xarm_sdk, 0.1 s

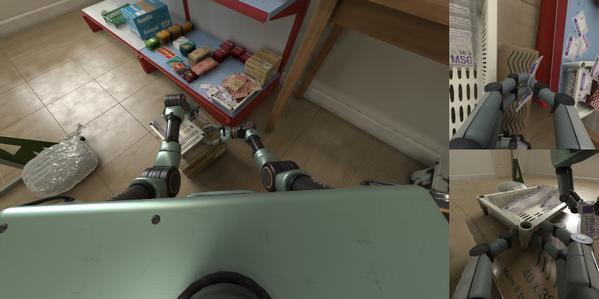R 521 80 216, 8 96 -28, 100 -6 8, 26, tips 0 -16 146, 12 36 147, -12 18 146. L 655 131 238, 45 -15 -88, 62 -66 43, 0, tips 0 14 147, 12 0 147, -12 1 145. Camera 114 -3 904, 43 -2 -90, -5 -100 0
right.set_servo_cartesian([521.4, 80.0, 215.6, 163.6, -73.2, 102.5])
right.set_gripper_position(176)
right.move_thumb(0.0, -16.2, 145.5)
right.move_index(11.5, 36.2, 147.3)
right.move_middle(-11.5, 17.8, 146.2)
left.set_servo_cartesian([654.8, 131.4, 237.5, 153.8, -11.9, 48.9])
left.set_gripper_position(0)
left.move_thumb(0.0, 13.6, 146.9)
left.move_index(11.5, -0.1, 146.9)
left.move_middle(-11.5, 0.7, 145.5)

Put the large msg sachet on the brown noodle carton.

right.set_servo_cartesian([521.3, 80.2, 215.7, 163.7, -73.1, 102.5])
right.set_gripper_position(75)
right.move_thumb(0.0, -8.6, 142.8)
right.move_index(11.5, 31.7, 146.9)
right.move_middle(-11.5, 12.3, 144.6)
left.set_servo_cartesian([655.0, 132.7, 234.5, 154.1, -13.4, 49.8])
left.move_thumb(0.0, -5.4, 138.2)
left.move_index(11.5, 11.2, 141.0)
left.move_middle(-11.5, 11.3, 140.6)
